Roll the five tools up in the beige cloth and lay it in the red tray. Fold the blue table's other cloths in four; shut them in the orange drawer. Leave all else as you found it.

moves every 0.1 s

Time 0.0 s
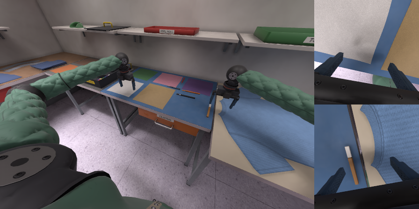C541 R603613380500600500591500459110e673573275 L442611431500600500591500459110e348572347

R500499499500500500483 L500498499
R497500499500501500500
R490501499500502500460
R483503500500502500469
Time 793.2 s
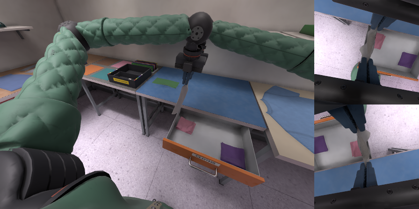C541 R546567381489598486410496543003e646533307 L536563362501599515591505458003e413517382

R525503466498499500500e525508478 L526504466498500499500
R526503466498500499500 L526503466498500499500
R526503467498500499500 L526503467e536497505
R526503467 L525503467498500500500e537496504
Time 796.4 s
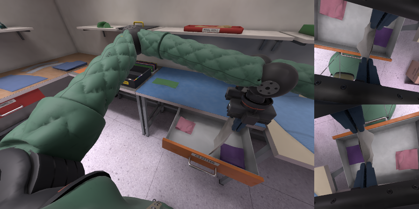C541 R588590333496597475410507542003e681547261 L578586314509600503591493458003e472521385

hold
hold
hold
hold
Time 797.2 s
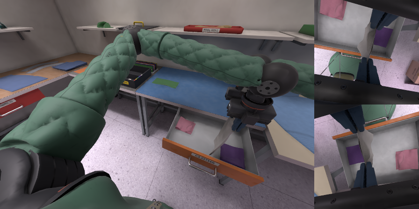C541 R588590333496597475410507542003e681547261 L578586314509600503591493458003e472521385

hold
R499504500499500498500 L499505499498500497500
R498509500498500495500e495501511 L498511499497500495500
R496515501496500493500e492492516 L496517501497500493500
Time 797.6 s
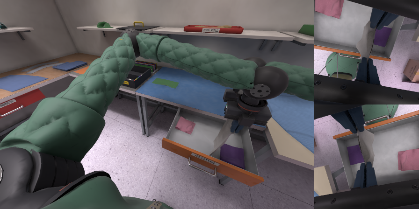C541 R587593333500596473410512542003e680547263 L578590314514599501590488458003e470524387

R494516502496500492500e490485519 L494519502496500492500
R489516504497500493500e488491523 L489519504496500493500
R485513506498500494500e486498526 L485516505497500494500
R482512507498500495500e485504528 L482513506498500495500
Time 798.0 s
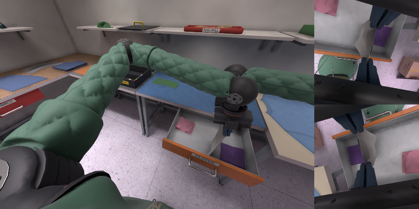C541 R583600335510594468412523541003e676541271 L573598316523597496588477459003e461533390

R479511508498500496500e484497528 L479512508499500496500
R477510509e482487527 L478509509499500497500
R476509509499500498500e480488528 L476510509499500498500
R476508509 L476508509
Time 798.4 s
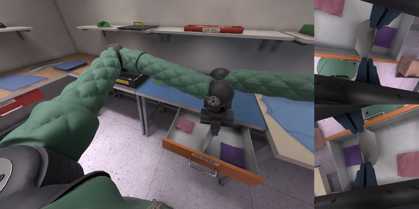C541 R574604339513593466413527541003e669537282 L564602320527596494587473460003e447539391

R476508510500500499500 L476508510
R477508510 L476508509500500499500
R476507510 L476508509
R475507509 L476508509e467509498
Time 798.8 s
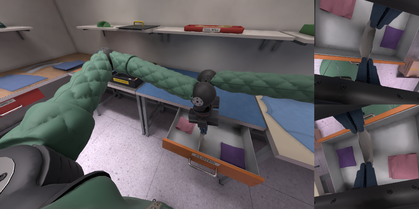C541 R564608343514593466413528541003e662539292 L555606324528596494587472460003e434543391

R476508509 L476507509e467506497
R477507509 L476507509500500501500
R476507509501500501500e482507520 L476507509
R476506509 L477507509501500502500
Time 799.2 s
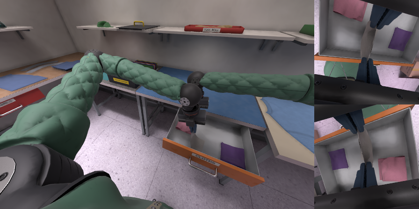C541 R554612347513593466413527541003e655541301 L545610328527596494587473460003e421545389

R477507509501500502500 L477506509501500502500
R476507509501500503500 L477506509501500503500
R478506509502500503500 L477506509501500503500
R477506510502500503500e485509515 L477507509502500503500e475501493
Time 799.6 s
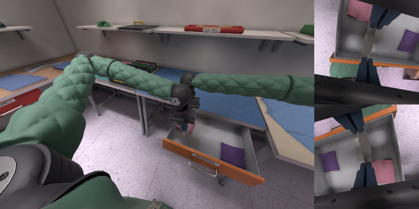C541 R545615352510594468412523541003e648545307 L535613332524597496588476459003e410546386

R477506509502500503500e485510514 L477507509502500504500
R478505508502500503500e485509513 L479505509502500504500
R481505508502500503500 L481505507
R486503505 L486503505501500502500
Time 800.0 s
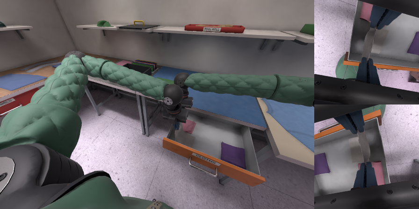C541 R536617355506595470411519542003e643546312 L526615336520598498589481459003e401546383

R491501503501500502500 L490501503
R496500501 L496500501
L499500499
R500499499
R500499499
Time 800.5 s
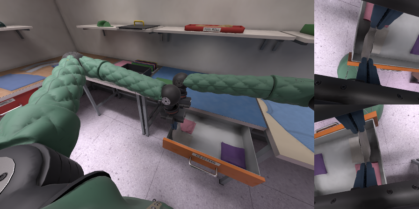C541 R534617356505595470411517542003e641548313 L524616337519598498589482459003e398546382

hold
hold
L501498499
R502499498 L502498498
L502499498
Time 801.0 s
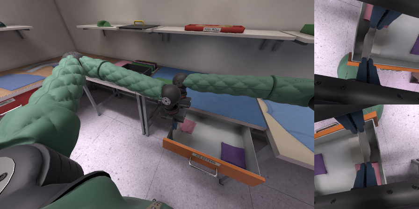C541 R534617356505595470411517542003e642548313 L525616337519598498589482459003e398546382

R501498499
hold
hold
hold
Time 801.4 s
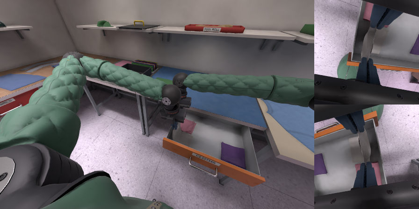C541 R534617356505595470411517542003e642548313 L525616337519598498589482459003e399546382

R500503499500500501500 L500502499501500502500
R500508499501500503500 L500507499501500504500
R501512498501500505500 L501512498501500506500
R502514498501500507500 L501515498501500507500
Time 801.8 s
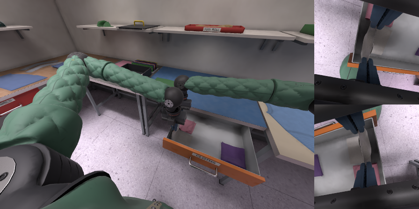C541 R534621356500596471410513542003e643551312 L525620337513599499590488458003e402547384

R503515497501500508500 L503515497501501507500e523503507
R505514496502500508500 L505514496501501507500e524502508
R507512494502500507500 L507513495502500507500e530502508
R510512493502501507500 L509513493502500507500
